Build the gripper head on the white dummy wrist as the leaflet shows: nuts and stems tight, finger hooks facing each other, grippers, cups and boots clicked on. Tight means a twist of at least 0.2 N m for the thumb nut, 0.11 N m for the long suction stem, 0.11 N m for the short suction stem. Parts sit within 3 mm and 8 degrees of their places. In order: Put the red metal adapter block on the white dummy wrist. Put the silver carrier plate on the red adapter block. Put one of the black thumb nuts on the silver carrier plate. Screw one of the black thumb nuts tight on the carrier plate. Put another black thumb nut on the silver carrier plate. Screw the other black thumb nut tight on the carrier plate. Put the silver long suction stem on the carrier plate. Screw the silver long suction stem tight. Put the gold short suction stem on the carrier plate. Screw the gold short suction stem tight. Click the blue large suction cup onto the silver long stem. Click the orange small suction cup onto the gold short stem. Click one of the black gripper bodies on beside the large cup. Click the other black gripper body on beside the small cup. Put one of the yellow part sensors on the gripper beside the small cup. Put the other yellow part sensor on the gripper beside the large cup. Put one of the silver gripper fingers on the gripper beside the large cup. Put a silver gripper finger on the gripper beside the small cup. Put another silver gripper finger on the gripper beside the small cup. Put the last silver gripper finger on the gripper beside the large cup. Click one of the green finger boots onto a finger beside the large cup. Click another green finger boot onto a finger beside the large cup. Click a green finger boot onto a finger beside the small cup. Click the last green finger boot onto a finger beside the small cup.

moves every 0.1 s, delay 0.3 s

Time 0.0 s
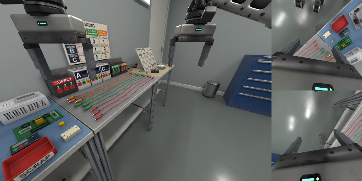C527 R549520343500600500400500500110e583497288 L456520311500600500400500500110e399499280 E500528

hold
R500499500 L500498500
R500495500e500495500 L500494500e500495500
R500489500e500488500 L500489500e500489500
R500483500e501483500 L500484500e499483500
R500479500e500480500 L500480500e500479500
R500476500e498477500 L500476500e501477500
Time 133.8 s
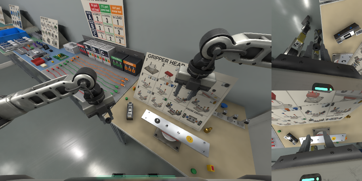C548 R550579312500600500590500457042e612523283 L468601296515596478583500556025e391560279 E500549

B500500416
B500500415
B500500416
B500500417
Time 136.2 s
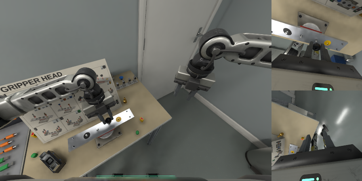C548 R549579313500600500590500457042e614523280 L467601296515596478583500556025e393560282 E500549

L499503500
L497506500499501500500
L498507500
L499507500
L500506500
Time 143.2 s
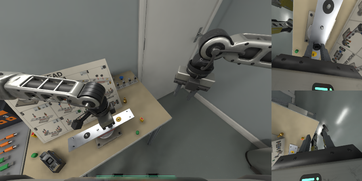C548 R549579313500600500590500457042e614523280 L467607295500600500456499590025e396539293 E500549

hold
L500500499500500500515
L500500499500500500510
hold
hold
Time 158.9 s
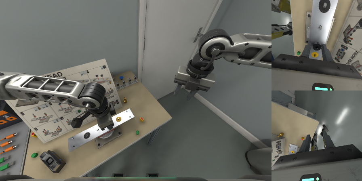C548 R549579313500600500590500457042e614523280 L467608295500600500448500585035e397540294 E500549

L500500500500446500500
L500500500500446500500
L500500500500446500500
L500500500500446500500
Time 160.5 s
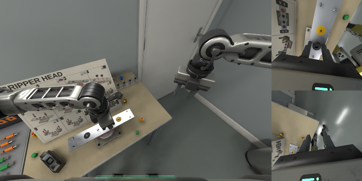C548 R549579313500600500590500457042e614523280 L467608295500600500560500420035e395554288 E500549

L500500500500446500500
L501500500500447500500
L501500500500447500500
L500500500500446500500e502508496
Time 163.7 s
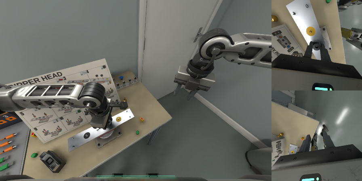C548 R549579313500600500590500457042e614523280 L467608295500600500479500402025e396551289 E500549

L500500499500554500500
L500500499500554500500
L500500499500554500500
L500500499500554500500
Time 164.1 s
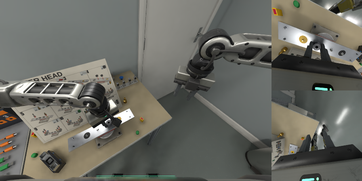C548 R549579313500600500590500457042e614523280 L467608295500600500415500447025e396547291 E500549

L500500499500554500500e501489504
L500500499500554500500
L500500499500554500500
L500500499500554500500
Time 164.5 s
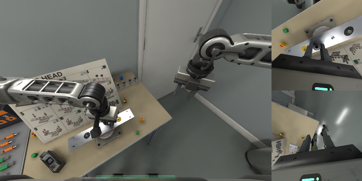C548 R549579313500600500590500457042e614523280 L467608295500600500403500525025e396544292 E500549

L500500499500554500500
L500500499500550500500
L500500499500532500500
hold
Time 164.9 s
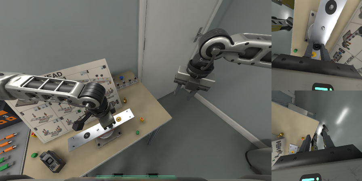C548 R549579313500600500590500457042e614523280 L467608295500600500451500587025e396540293 E500549

hold
L500500499500500500500
hold
L500500499500500500514
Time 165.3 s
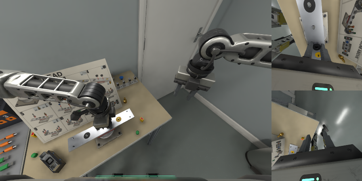C548 R549579313500600500590500457042e614523280 L467608295500600500488500599025e397538294 E500549

L500500499500499500510
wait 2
L500500501500496500500
L500500501500479500500
L500500500500461500500e500503499
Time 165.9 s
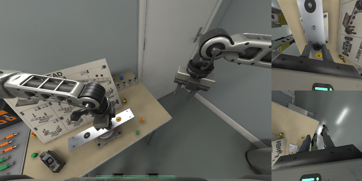C548 R549579313500600500590500457042e614523280 L467608295500600500488500599035e397538294 E500549

L500500500500452500500
L500500500500450500500
L500500500500449500500
L500500500500450500500
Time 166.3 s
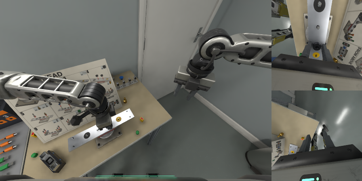C548 R549579313500600500590500457042e614523280 L467608295500600500458500591035e397539294 E500549

L500500500500450500500
L500500500500450500500
L500500500500450500500
L500500500500450500500
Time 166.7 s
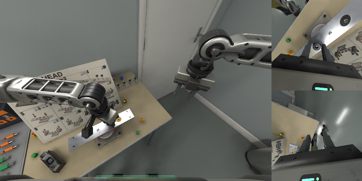C548 R549579313500600500590500457042e614523280 L467608295500600500407500538035e396543292 E500549

L500501500500450500500e500506498
L500501500500450500500
L500500500500450500500
L500500500500450500500
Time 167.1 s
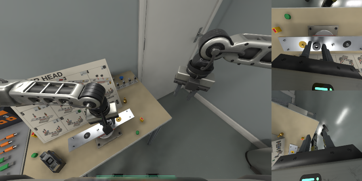C548 R549579313500600500590500457042e614523280 L467608295500600500407500464035e396547291 E500549

L500500500500450500500
L500500500500450500500
L500500500500450500500
L500500500500449500500
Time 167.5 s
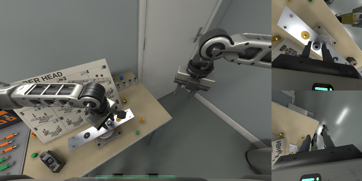C548 R549579313500600500590500457042e614523280 L467608295500600500456500410035e396550290 E500549

L500500500500449500500e500506497
L500500500500454500500
L500500500500471500500
hold
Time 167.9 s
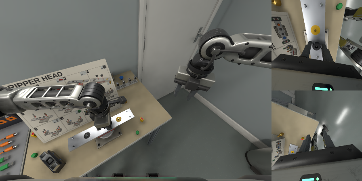C548 R549579313500600500590500457042e614523280 L467608295500600500530500405035e395554288 E500549

hold
L500500500500500500465
hold
hold
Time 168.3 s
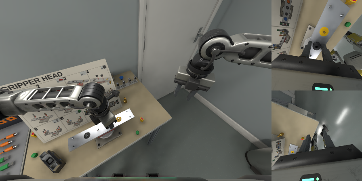C548 R549579313500600500590500457042e614523280 L467608295500600500568499427035e395555287 E500549

hold
L501500500500504500500
L501500500500522500500
L501500500500541500500
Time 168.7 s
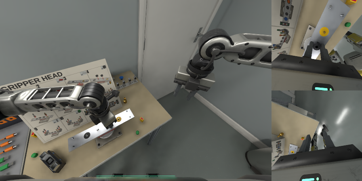C548 R549579313500600500590500457042e614523280 L467608295500600500569500427025e395555287 E500549

L501500500500550500500
L501500500500552500500
L501500499500552500500
L501500499500552500500
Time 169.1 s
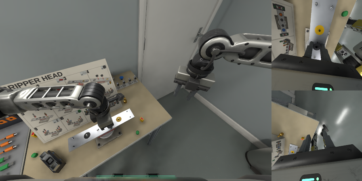C548 R549579313500600500590500457042e614523280 L467608295500600500534500406025e396554288 E500549

L501500499500552500500e500489505
L501500499500552500500
L501500499500553500500
L501500499500553500500
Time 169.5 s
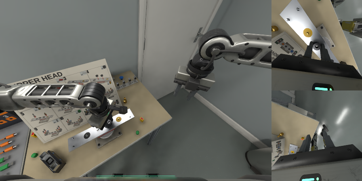C548 R549579313500600500590500457042e614523280 L467608295500600500458500409025e396551289 E500549

L501500499500552500500
L500500498500552500500
L500500498500552500500
L500500498499549500500
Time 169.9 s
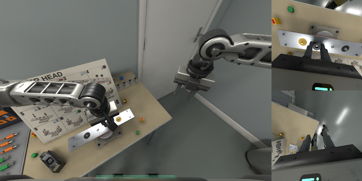C548 R549579313500600500590500457042e614523280 L467608295499600500406500465025e396546291 E500549

L500500498499531500500
L500500500500511500500
L500500500500502500500
hold
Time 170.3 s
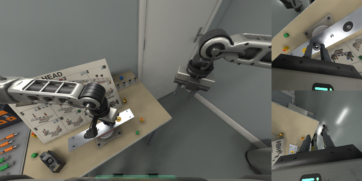C548 R549579313500600500590500457042e614523280 L467608295500600500406500535025e396543292 E500549

L500500500500501500500
L500500500500508500500
L500500500500514500500e501494502
L501500500500510500500
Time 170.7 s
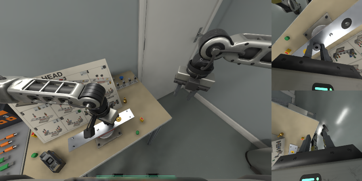C548 R549579313500600500590500457042e614523280 L467608295500600500408500539024e396543292 E500549

hold
hold
L501500500500509500500
L501500500500515500500
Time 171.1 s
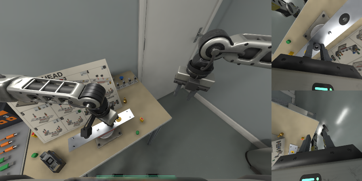C548 R549580313500600500590500457042e614523280 L467608295500600500414500550024e396542293 E500549

L501500500500511500500
L501500500500505500500
hold
hold
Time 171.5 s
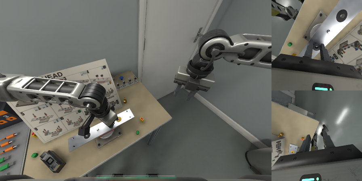C548 R549580313500600500590500457042e614523280 L467608295499600500420500561024e397541293 E500549

L500500500500501499515
L500500500500501499510
L500500500500501500500
hold
hold
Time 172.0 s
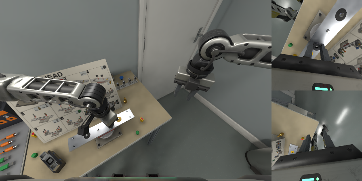C548 R549580313500600500590500457042e614523280 L467608295500600500422500562029e396541293 E500549

L500500500
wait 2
L500489500
L498476500500499500500
L490466502500492500500
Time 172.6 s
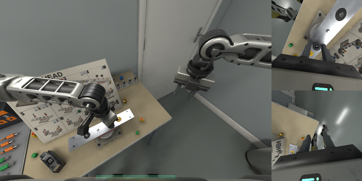C548 R549580313500600500590500457042e614523280 L467608295500600500422500563034e396541293 E500549

L481460504499485501500
L475456505499479501500
L473455505498474501500
L473457505498471501500
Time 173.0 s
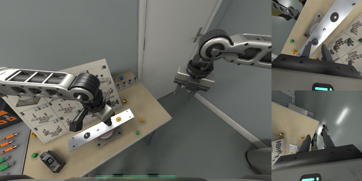C548 R549580313500600500590500457042e613523280 L464597295500600500417500556034e394536292 E500549

L474459505498471501500
L474461505498470500500
L475463505498470500512e486486477
L475466504497471500500e489488479
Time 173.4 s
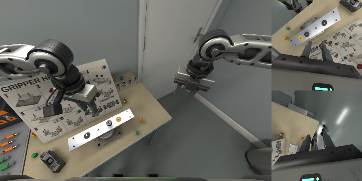C548 R549580313500600500590500457042e614523280 L453578298499600498402500520034e385527282 E500549

L474468505497471500500e490492480
L471473506498471500500e490496479
L468478506498471500500e490499478
L465483507498471500500e491501478
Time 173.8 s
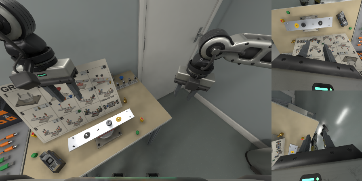C548 R549579313500600500590500457042e614523280 L442562300502600494403500476046e378521272 E500549

L464487508499471499500
L463492508499471499500
L462495508499471499500
L461497509499470499500
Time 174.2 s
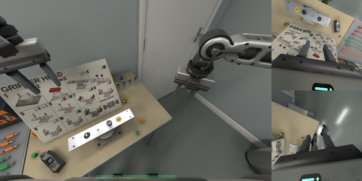C548 R549579313500600500590500457042e614523280 L428553303505600493423500437046e374520263 E500549

L461499509499471499500
L460500509499471499500
L459501509500471499500
L457501509500471499500
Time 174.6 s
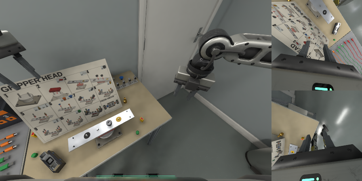C548 R549579313500600500590500457042e614523280 L411550307511599495458500409046e371523253 E500549

L455500510500471499500
L453500511500471499500
L451500511501471499500
L451500511501473499500
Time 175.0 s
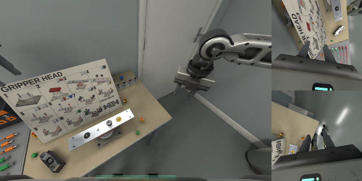C548 R549579313500600500590500457042e614523280 L393551311514599500501500400046e369525247 E500549

L453500511501477499500
L462500510501483500500
L473500507501488500500
L486500504
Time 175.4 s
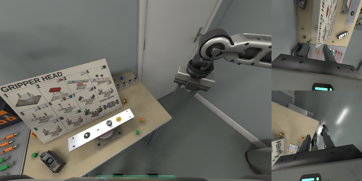C548 R549579313500600500590500457042e614523280 L372551315516599506542499409046e369526246 E500549

L496500502500499501500
hold
hold
hold
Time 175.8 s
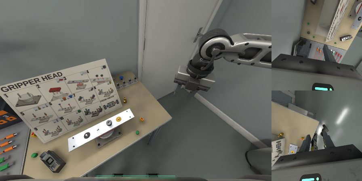C548 R549579313500600500590500457042e614523280 L362551318515598509555500416046e370525249 E500549

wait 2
L490512503500502500500
L480525507500503500500
L476537510500504500500
L478544511500504500500
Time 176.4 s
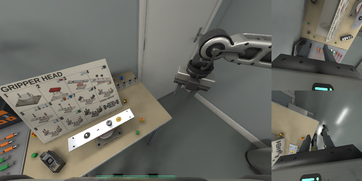C548 R549579313500600500590500457042e614523280 L362551318514599509555500416046e370525249 E500549

L485548512500503500500e503503509
L491550512501502501500e502503508
L498550512
L503551511
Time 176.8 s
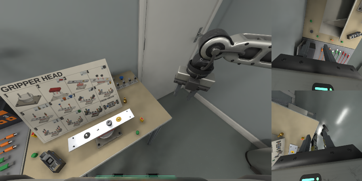C548 R549579313500600500590500457042e614523280 L353565322515598508550499413046e370527252 E500549

L505546510500498500500
L506539509
L505533507500498500500
L505530506
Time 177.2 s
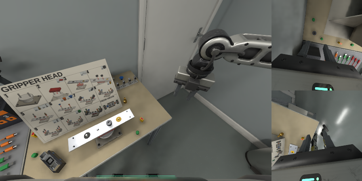C548 R549579313500600500590500457042e614523280 L351587327515599508548500413046e371529256 E500549

L504529506501499500500
L503529505
L501527504
L500523503
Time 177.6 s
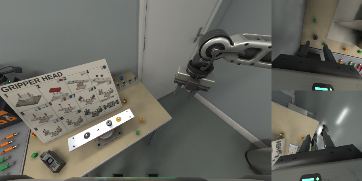C548 R549579313500600500590500457042e614523280 L354603330515599508551499414046e373533261 E500549

L500513502
hold
hold
hold
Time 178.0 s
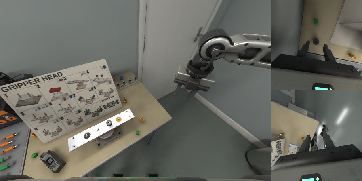C548 R549579313500600500590500457042e614523280 L354615332515598509551500414046e375538265 E500549

hold
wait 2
L501512500
L501524500
L500526500
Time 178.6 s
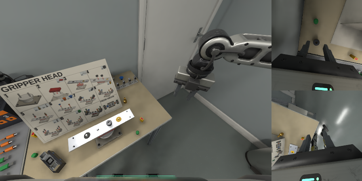C548 R549579313500600500590500457042e614523280 L354616332515598509551500414046e375538265 E500549

L500519500
L500510500
hold
hold
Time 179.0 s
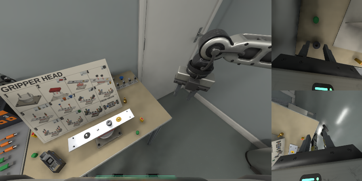C548 R549579313500600500590500457042e614523280 L354624332515598509551500414046e377542268 E500549

L500500500500500500460
L500500500500500500460
L500500500500500500468
hold
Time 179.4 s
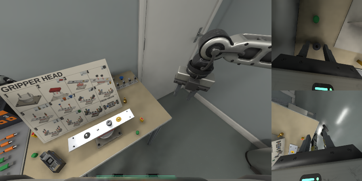C548 R549579313500600500590500457042e614523280 L355626332515598509551500414045e378543269 E500549

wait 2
L500490500
L500480500
L500476500
L500477500
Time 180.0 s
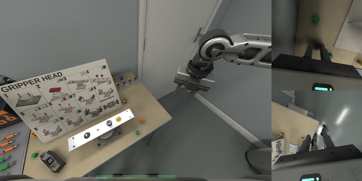C548 R549580313500600500590500457042e614523280 L355626332515598509551500414024e378543269 E500549

L500477499
L500476497
L499473496
L497471495
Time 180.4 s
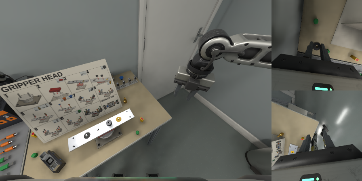C548 R549580313500600500590500457042e614523280 L354615332515598509551500414024e375539266 E500549

L496471494499501500500
L496470494
L496467494500501500500
L495464492500502500500
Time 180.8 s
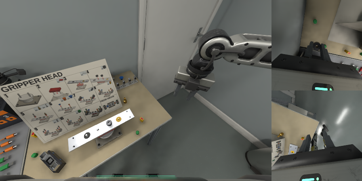C548 R549580313500600500590500457042e614523280 L354604330515599509551500414024e373534261 E500549

L495458490
L496452489500501499500
L500449489
L505449489500499500500
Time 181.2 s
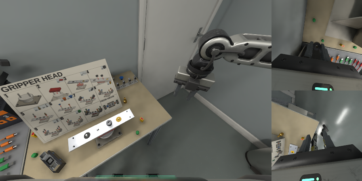C548 R549580313500600500590500457042e614523280 L352589327515599508549500413024e371531257 E500549

L514451489499498500500
L520454489499496500500
L523461490500496500500
L522470492500496499500
